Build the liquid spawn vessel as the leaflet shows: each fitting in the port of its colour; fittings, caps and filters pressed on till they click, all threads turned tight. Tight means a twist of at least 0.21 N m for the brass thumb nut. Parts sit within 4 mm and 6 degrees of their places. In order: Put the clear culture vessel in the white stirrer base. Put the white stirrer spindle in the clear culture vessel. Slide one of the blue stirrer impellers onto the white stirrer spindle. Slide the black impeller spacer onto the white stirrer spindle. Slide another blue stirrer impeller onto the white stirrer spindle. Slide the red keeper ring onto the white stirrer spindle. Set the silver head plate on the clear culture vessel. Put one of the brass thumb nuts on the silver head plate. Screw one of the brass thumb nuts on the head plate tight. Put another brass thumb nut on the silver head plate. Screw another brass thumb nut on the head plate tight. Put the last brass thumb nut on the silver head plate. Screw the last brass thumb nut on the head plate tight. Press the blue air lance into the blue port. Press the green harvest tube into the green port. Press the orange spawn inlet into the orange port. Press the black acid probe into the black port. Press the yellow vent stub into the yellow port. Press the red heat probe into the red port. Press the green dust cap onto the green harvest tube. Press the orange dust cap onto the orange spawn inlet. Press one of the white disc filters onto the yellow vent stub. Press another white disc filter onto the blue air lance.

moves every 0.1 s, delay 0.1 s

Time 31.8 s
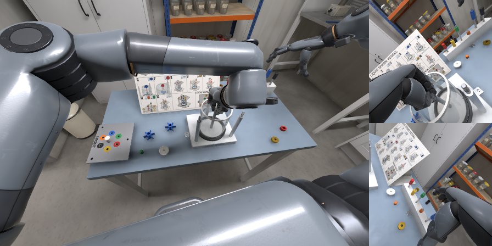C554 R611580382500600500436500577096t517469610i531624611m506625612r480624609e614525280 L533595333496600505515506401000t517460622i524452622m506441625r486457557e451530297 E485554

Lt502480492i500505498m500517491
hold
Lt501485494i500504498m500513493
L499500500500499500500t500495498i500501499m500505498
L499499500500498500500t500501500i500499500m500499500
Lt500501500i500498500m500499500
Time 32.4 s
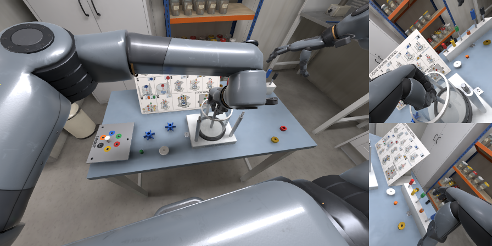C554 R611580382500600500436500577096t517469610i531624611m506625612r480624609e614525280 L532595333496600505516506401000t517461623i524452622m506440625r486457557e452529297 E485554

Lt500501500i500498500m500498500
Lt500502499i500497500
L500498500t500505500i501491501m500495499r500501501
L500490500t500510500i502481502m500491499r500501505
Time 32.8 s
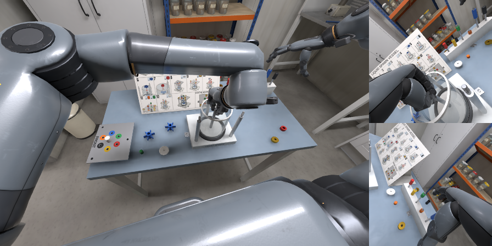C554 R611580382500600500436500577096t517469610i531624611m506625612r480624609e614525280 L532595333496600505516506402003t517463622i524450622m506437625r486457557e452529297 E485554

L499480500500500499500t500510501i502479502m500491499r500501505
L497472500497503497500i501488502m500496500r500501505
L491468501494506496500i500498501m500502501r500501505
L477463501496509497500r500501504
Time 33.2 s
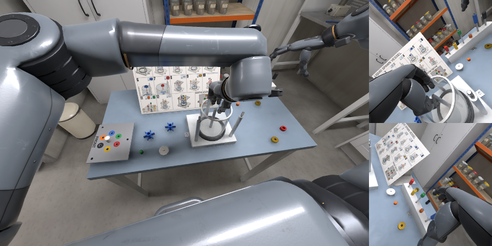C554 R611580382500600500436500577096t517469610i531624611m506625612r480624609e614525280 L532585334499600503513503401028t517473623i526429625m506429624r487459563e446526296 E485554

L462460501498512499500r500501503
L453462501499513500500
R499499500 L448465501500513500500e442499483
L447470501500513500500
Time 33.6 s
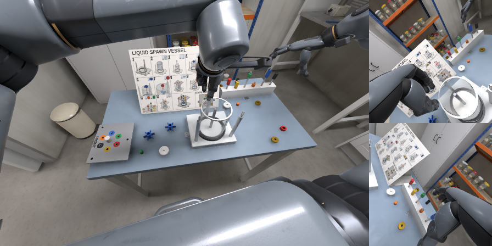C554 R611580382500600500436500576096t517469610i531624611m506625612r480624609e614525280 L515569334500600500496500400026t517474623i525432625m506432625r487460566e422522290 E485554

L445474502500513500500
L443479502499513501500
L442485501499514501500
L447497501500514500500
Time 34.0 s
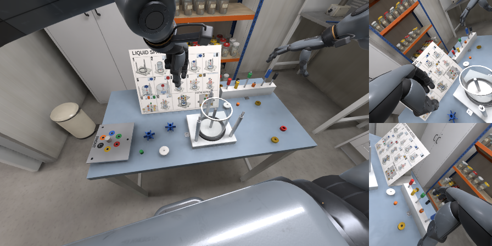C554 R611580382500600500436500577096t517469610i531624611m506625612r480624609e614525280 L487558334500600500473500404026t517474623i525432625m506432625r487460566e399526277 E485554

L455509502500513500500
L472517501499509500500
L488519501499505500500
L498512500
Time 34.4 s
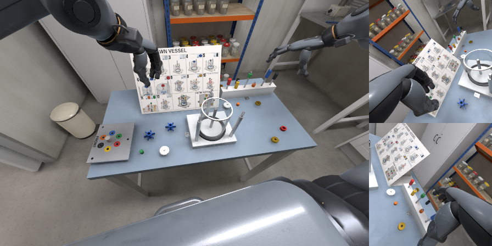C554 R611580382500600500436500577096t517469610i531624611m506625612r480624609e614525280 L474564334501600500459500409026t517474623i525432625m506432625r487460566e389533268 E485554

hold
L500500500
hold
hold
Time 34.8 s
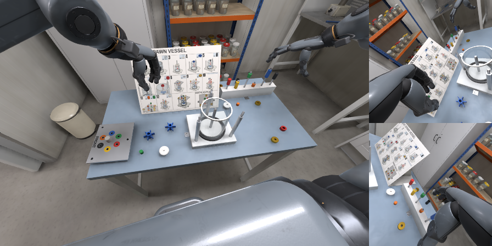C554 R611580382500600500436500577096t517469610i531624611m506625612r480624609e614525280 L474564334500600500459500409026t517474623i525432625m506432625r487460566e389534268 E485554

hold
Lt500502500i500498500m500501499
Lt500509502i501489502m500508495
Lt499523502i502476502m500519478
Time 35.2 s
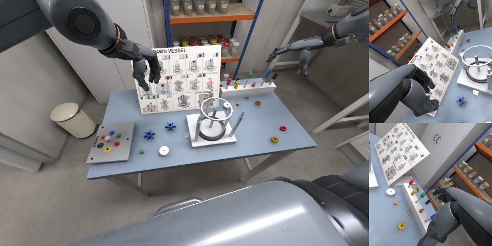C554 R611580382500600500436500577096t517469610i531624611m506625612r480624609e614525280 L474565334500600500459500409032t517480625i526424626m506438621r487460566e389534268 E485554

Lt500532499i503472500m500520464
Lt500529497i502475497m500512462
Lm500505474
Lt500508498m500501489
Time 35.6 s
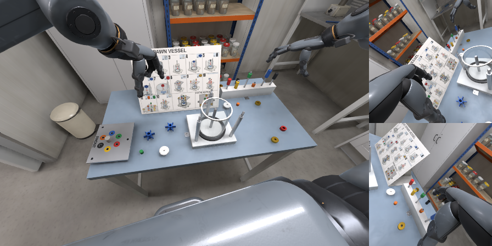C554 R611580382500600500436500577096t517469610i531624611m506625612r480624609e614525280 L474565334500600500459500409068t517510622i529397624m506455580r487460566e389534268 E485554

Lm500501495
hold
Lt500498501i500501501
L497507498t500493502i499507501
L493516497t500488502i499511501
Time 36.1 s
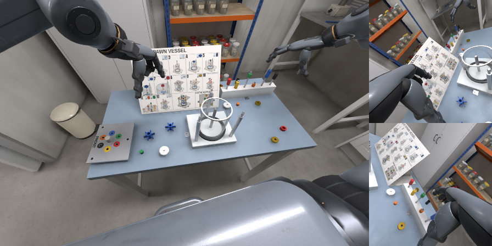C554 R611580382500600500436500577096t517469610i531624611m506625612r480624609e614525280 L474565334500600500459500409069t517512622i529397625m506456575r487460566e388534267 E485554

L489530495501501500500t500487501i499512500
L486544494t500490500i499510499
L484554493500500500500i499510500
L484558493i499512500
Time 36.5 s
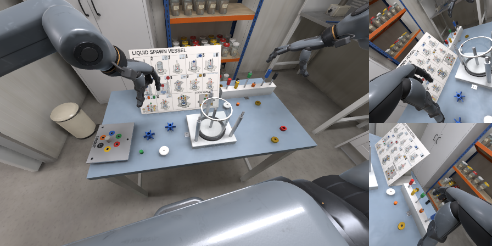C554 R611580382500600500436500577096t517469610i531624611m506625612r480624609e614525280 L469580332500600500458500409046t517497626i527413625m506456575r487460566e383541261 E485554

L484559493t500497498i499505500
L486557493t500492500i500505500
L488548494t500489500
L491537496t500497500i499506499m500500499e497508494
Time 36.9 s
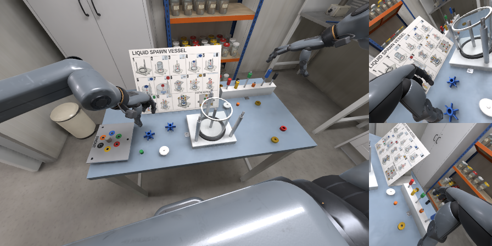C554 R611580382500600500436500577096t517469610i531624611m506625612r480624609e614525280 L462608329500600500459500409034t517490624i526422625m506456575r487460566e380550255 E485554

L494526497t500502500i500501500e498505496
L497516499t500498500
L499510499
L499507499m500500501
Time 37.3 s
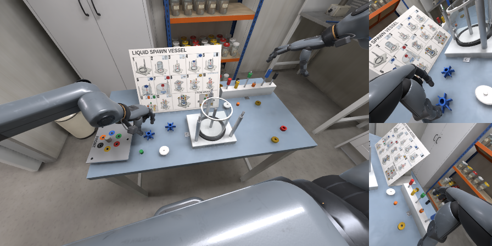C554 R611579382500600500436500577096t517469610i531624611m506625612r480624609e614525280 L460615328500600500458500409032t517488624i526423625m506456574r487460566e379551254 E485554

L499504500t500495499i499505499m500501500
Lt500498500i500499500
Li500499500
hold
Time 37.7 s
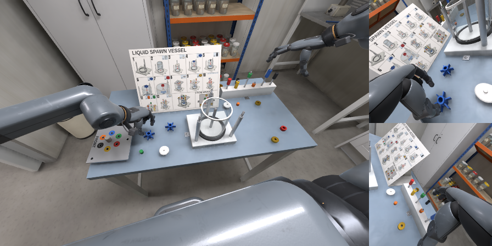C554 R611579382500600500436500577096t517469610i531624611m506625612r480624609e614525280 L460617328500600500459500409028t517484624i526424625m506457574r487460566e380552254 E485554

L500500499t500499500i500502500m500500501
L500505498t500495500i500505500
L499511497500498500500
L499517497t500495500i500505500
L499521498t500496500i500505500
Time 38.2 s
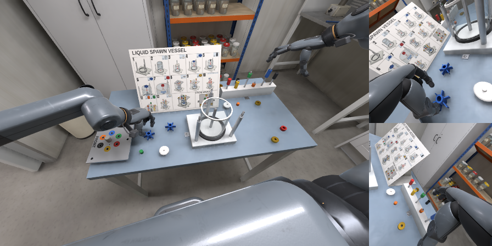C554 R611579382500600500436500577096t517469610i531624611m506625612r480624609e614525280 L459620327500600500460500408022t517480624i526428625m506457575r487460566e380554254 E485554

L499519500t500496500i500505500
L499516500t500496500i500505500
L500510500t500496500i500505500
Lt500495500i500505500
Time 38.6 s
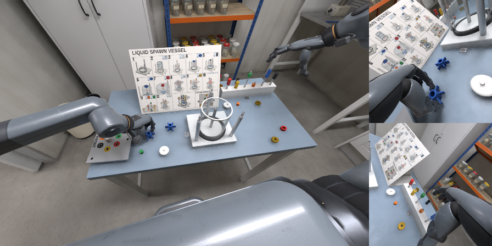C554 R611579382500600500436500577096t517469610i531624611m506625612r480624609e614525280 L459628327500600500460500408014t517476624i525434625m506457575r487460566e380557254 E485554

Lt500495500i500505500
L500500499t500495500i500505500
Lt500498499i500502499
Lt501491498i499509497m500500498r500500499
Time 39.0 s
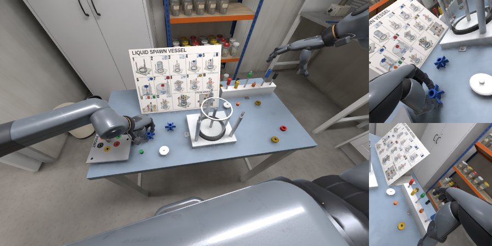C554 R611579382500600500436500577096t517469610i531624611m506625612r480624609e614525280 L459628327500600500460500408009t517472624i525438625m506457575r487460566e380557254 E485554

Lt502484495i499516494m500500497r500500497
L500499500t502480494i498519493m500500497
L500492500t503481494m500500497r500500497
L501482500t504481494i498518492m500500497r500500497
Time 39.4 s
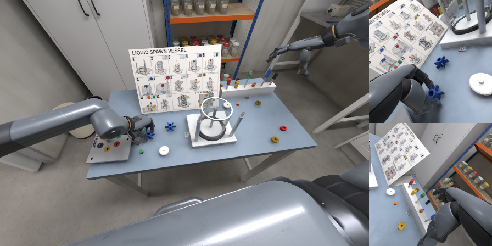C554 R611579382500600500436500577096t517469610i531624611m506625612r480624609e614525280 L459628327500600500460500408005t515470623i525440625m506457572r487460564e380556254 E485554

L508470501m500500497r500500497
L517459502m500500497r500500497
L527455503
L535455503499499500500t506481494m500500497r500499497
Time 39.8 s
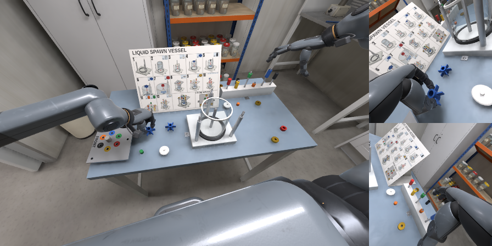C554 R611579382500600500436500577096t517469610i531624611m506625612r480624609e614525280 L464614328500600500460500408005t514470623i525440624m506456568r487460560e382551259 E485554

L541456503
L543459504500499500500m500500497
L546462504r500499499
L547464504
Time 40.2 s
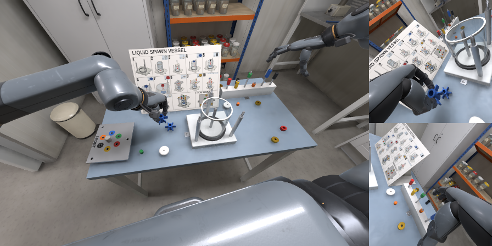C554 R611579382500600500436500577096t517469610i531624611m506625612r480624609e614525280 L485593330500600500462500408005t515470623i525440624m506456565r487458557e392546274 E485554

L550466505500499500500m500499499r500499499
L551469505
L552472504501499500500
L554475504
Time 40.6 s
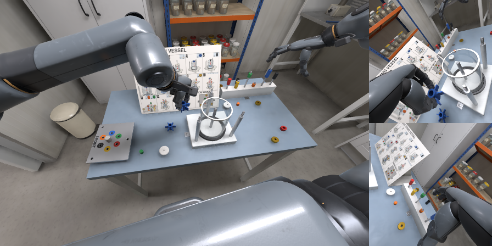C554 R611579382500600500436500577096t517469610i531624611m506625612r480624609e614525280 L504581332500600499463500407006t515470623i525440624m506456564r486458556e411539289 E485554

L553484505
L551494505500499500500
L537506503
L521517502
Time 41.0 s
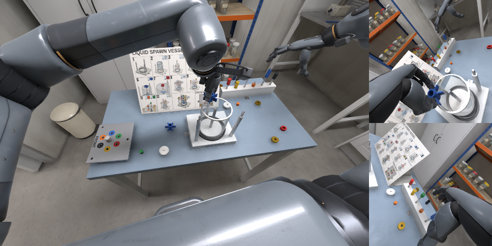C554 R611579382500600500436500577096t517469610i531624611m506625612r480624609e614525280 L527575334499600499464499407006t515470623i525440624m506455564r486458556e432535296 E485554

L508519501
L501515500
L499510500
L499507500
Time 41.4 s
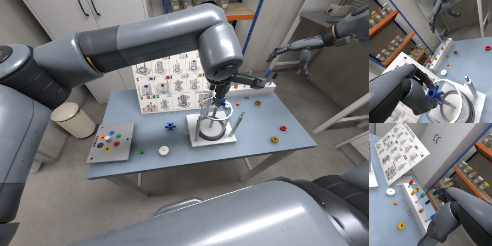C554 R611579382500600500436500577096t517469610i531624611m506625612r480624609e614525280 L531582334500600500464500407006t515470623i525440624m506455564r486458556e434537297 E485554

hold
hold
Lt506481494i498519492
hold
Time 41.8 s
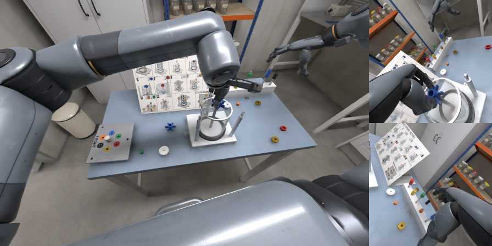C554 R611579382500600500436500577096t517469610i531624611m506625612r480624609e614525280 L531583334500600500464500407006t515470623i525440624m506455564r486458556e433538297 E485554

L500500500
L500502501500500499500
L499505502500500498500
L498507502
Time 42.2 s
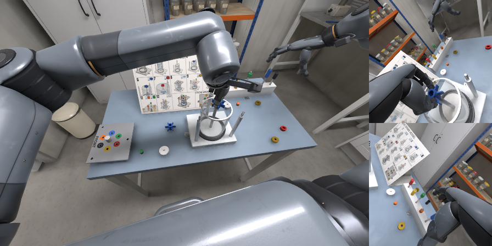C554 R611579382500600500436500577096t517469610i531624611m506625612r480624609e614525280 L531584335501600500464500407006t516470623i525440624m506455564r486458556e433538297 E485554

L498509502
L499510501
L501510500
L501506499
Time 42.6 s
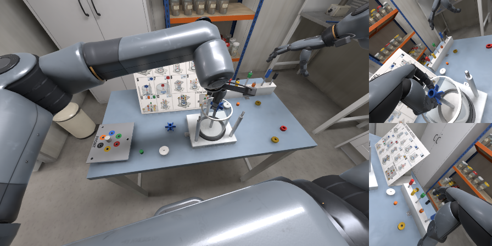C554 R611579382500600500436500577096t517469610i531624611m506625612r480624609e614525280 L530588335502600500464501407006t516470623i525440624m506455564r486458556e432540297 E485554

L500502500
hold
hold
L500508499
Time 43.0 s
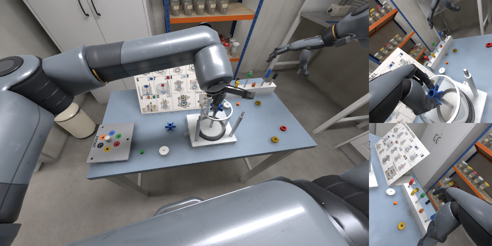C554 R611579382500600500436500577096t517469610i531624611m506625612r480624609e614525280 L530589336502600500464501407006t516470623i525440624m506455564r486458556e432541297 E485554

L500516499
L500521499
L501522499
L501519499500500499500
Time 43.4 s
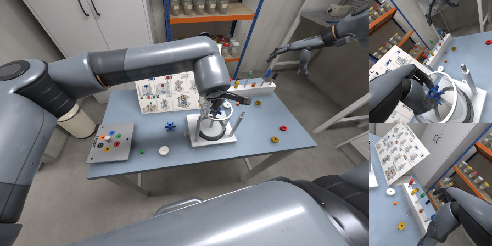C554 R611579382500600500436500577096t517469610i531624611m506625612r480624609e614525280 L530597335502600500464500407006t516470623i525440624m506455564r486458556e433544297 E485554

L500512499
L500506499
hold
L500500500
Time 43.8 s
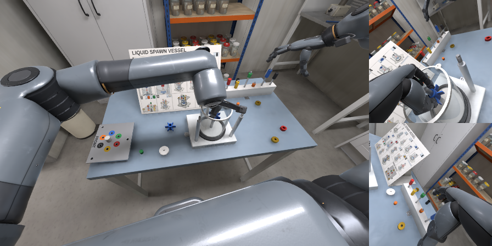C554 R611579382500600500436500577096t517469610i531624611m506625612r480624609e614525280 L531601335502600500464501407006t516470623i525440624m506455564r486458556e433546297 E485554

hold
Lt505485496i499514495
L499499500500499500500t502495499i500505499
L499499500500498500500t500501500i500499500
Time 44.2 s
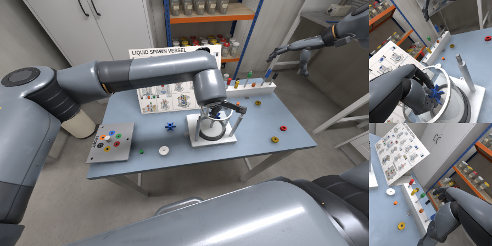C554 R611579382500600500436500577096t517469610i531624611m506625612r480624609e614525280 L530601335502600500465501406007t517471623i525439625m506455564r486458556e433546297 E485554

hold
L501500500500499500500t500502500i500499500
Lt500502500i500498500
L500498500t500504500i500497500
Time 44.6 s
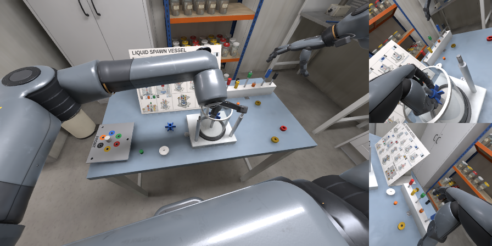C554 R611579382500600500436500577096t517469610i531624611m506625612r480624609e614525280 L531601335502600500466501406010t516473623i525437625m506455564r486458556e433545298 E485554

L499490499i500497500
L499480499t500503500e500494500
L500470500t501500500i500498500m500501504r500501503e499489499
L499463500t500499500i500498500m500501507r500501505e500485499
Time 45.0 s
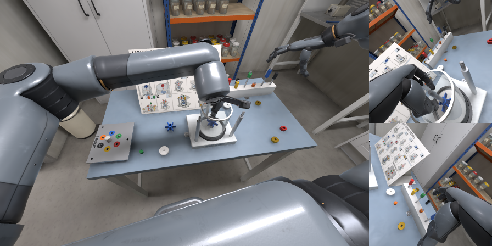C554 R611579382500600500436500577096t517469610i531624611m506625612r480624609e614525280 L531593335503600500466501406015t516476623i525434625m506456565r487458557e433542297 E485554

L489460498500500502500t500499500m500501507r500501505e493483497
L477461497500500503500m500500506r500501506
L461470494500499502500m500499504r500501505
L448478493500498500500r500501504
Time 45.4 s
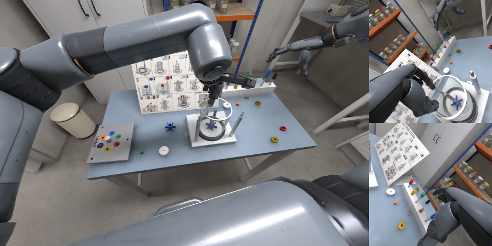C554 R611580382500600500436500577096t517469610i531624611m506625612r480624609e613525280 L521578334500600500467500406014t516475623i525433625m506457573r487460564e424536294 E485554

L441486492500497500500m500500502
L439491492499497500500
L439495491499497500500
L439498491499497500500
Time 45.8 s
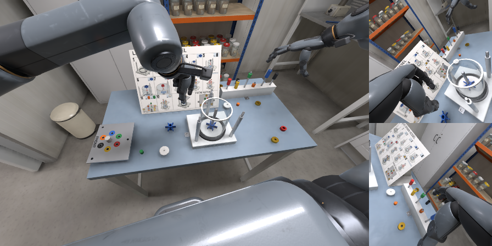C554 R611580382500600500436500576096t517469610i531624611m506625612r480624609e614525280 L495573330501600501471501404014t516475623i525433625m506457575r487460566e402536282 E485554

L439500491499497501500
L439501492500497501500
L439503492500497500500
L439504492499497500500
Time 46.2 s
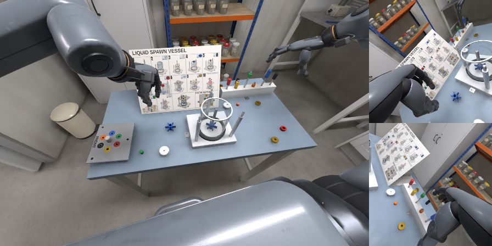C554 R611580382500600500436500576096t517469610i531624611m506625612r480624609e614525280 L468573326500600501475501403014t516475623i525433625m506457575r487460566e384537260 E485554

L439505491499497500500
L440507492500497500500
L445509492500497501500
L451509493500497501500
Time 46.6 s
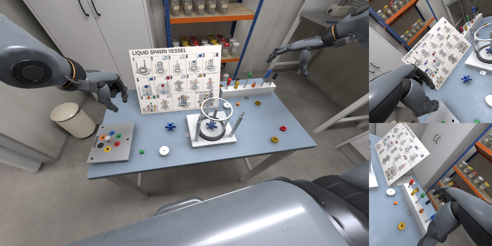C554 R611580382500600500436500577096t517469610i531624611m506625612r480624609e614525280 L443576322500600501480501402014t516475623i525433625m506457575r487460566e376535234 E485554

L464509495499497500500
L477508497
L489505500500499500500
L496502500
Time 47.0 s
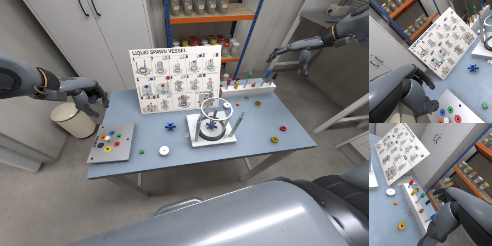C554 R611580382500600500436500577096t517469610i531624611m506625612r480624609e614525280 L431579320500600500482500402014t516475623i525433625m506457575r487460566e376533224 E485554

hold
hold
R500491500
R500481500
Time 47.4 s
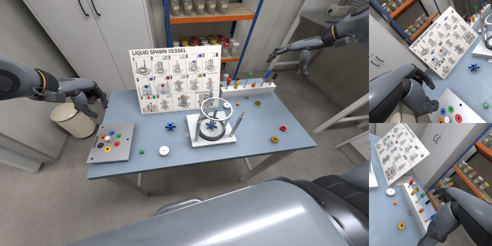C554 R611577382500600500436500577096t517469610i531624611m506625612r480624609e614525280 L431579320500600500483500402014t516475623i525433625m506457575r487460566e376533223 E485554

R499469500
R499460500 L500500500
R500457500
R500459500
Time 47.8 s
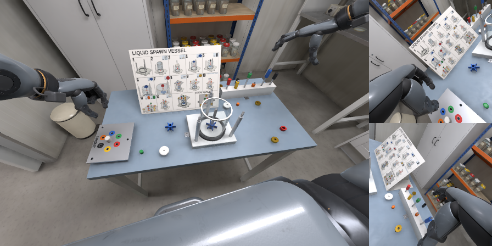C554 R611562382500600500436500577096t517469610i531624611m506625612r480624609e612522281 L431579320500600500483500402014t516475623i525433625m506457575r487460566e376533224 E485554

R499468500
R499478500
R500489500
hold
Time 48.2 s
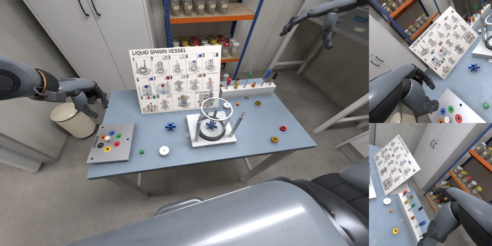C554 R611552382500600500436500577096t517469610i531624611m506625612r480624609e610520282 L431579320500600500483500402014t516475623i525433625m506457575r487460566e376533224 E485554

hold
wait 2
R500500500
R503499501502499499500
R506499502504499499500
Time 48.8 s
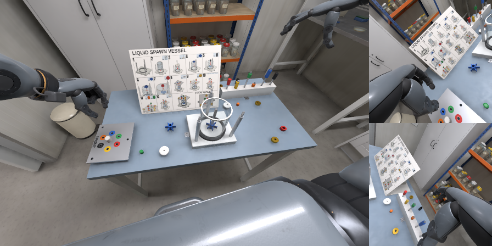C554 R612552382500600501435500576096t517469610i531624611m506625612r480624609e610520282 L431579320500600500483500402014t516475623i525433625m506457575r487460566e376533224 E485554

R509498503506500499500
R512498504508500498500
R515497506510500497500
R517497507511500497500
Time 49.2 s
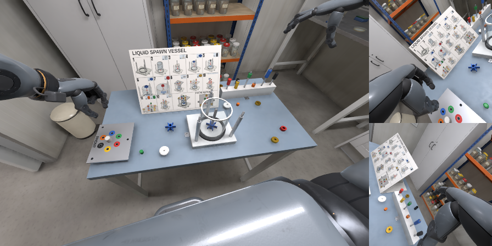C554 R616551384503599511435494576096t517469610i531624611m506625612r480624609e612522280 L431579320500600500483500402014t516475623i525433625m506457575r487460566e376533224 E485554

R519498508513500496500
R520499510514500495500
R520500511515500495500
R520501513516500494500
